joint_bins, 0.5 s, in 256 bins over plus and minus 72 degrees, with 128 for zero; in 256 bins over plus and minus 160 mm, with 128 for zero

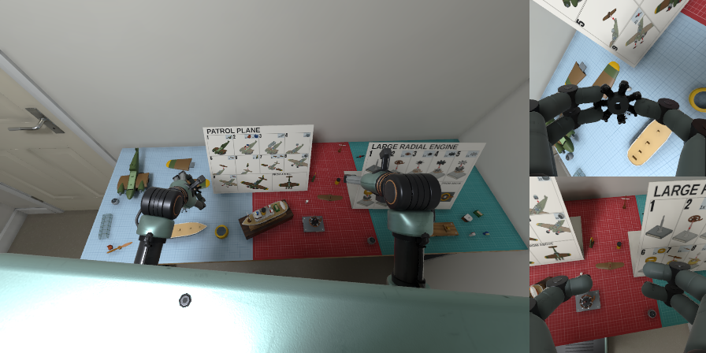R joints -11 7 136 2 -88 92, 460 -264 318, 60 -6 -80, 1 -100 8, 48, tips 0 -34 129, 12 32 130, -12 31 131. L joints -21 7 125 1 -69 44, 433 269 212, 57 5 -82, -62 -63 -47, 30, tips 0 25 129, 12 -22 130, -12 -22 130. Torso joints 937. Base. Camera 121 8 863, 50 4 -86, 8 -100 0

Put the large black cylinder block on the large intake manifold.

128 127 128 127 128 127 97 128 128 128 128 128 128 128 128 128 128 129 128 128 128 128 31 128 128 128 128 128 128 128 128 128 128 86 87 100
